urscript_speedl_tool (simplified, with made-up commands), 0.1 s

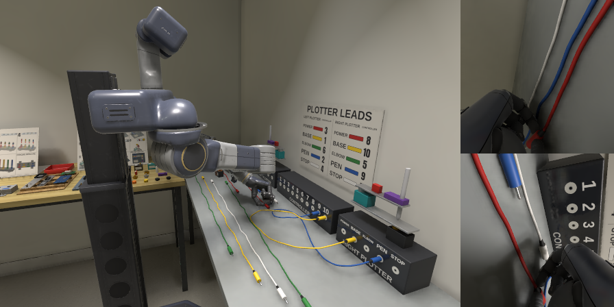R 150 485 895, 21 76 -62, 96 -3 28, 0, tips 17 36 106, 19 59 107, 6 43 67, -10 40 60, -21 41 54. L -70 484 1608, -23 76 61, -92 3 -38, 0, tips 16 -35 106, 19 -57 109, 6 -45 63, -10 -43 55, -22 -42 51. Base. Camera 486, 0 27 96, 100 1 0

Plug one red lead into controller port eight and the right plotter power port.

right: speedl(in_tool([-0.038, -0.001, -0.061, 0.00, 0.00, 0.00]), a=5)
right: rq_move(254)
right: set_thumb([0.000, 0.000, 0.000])
right: set_index([0.000, 0.000, 0.000])
right: set_middle([0.000, 0.000, -0.010])
right: set_ring([0.000, 0.000, 0.000])
right: set_little([0.000, 0.003, -0.012])
left: speedl(in_tool([-0.052, -0.012, -0.071, 0.00, -0.29, 0.01]), a=5)
left: rq_move(254)
left: set_thumb([0.000, 0.000, 0.000])
left: set_index([0.000, 0.000, 0.000])
left: set_middle([0.000, 0.000, 0.000])
left: set_ring([0.000, 0.000, 0.000])
left: set_little([0.000, 0.000, 0.000])
set_base([0.000, 0.000, 0.00])
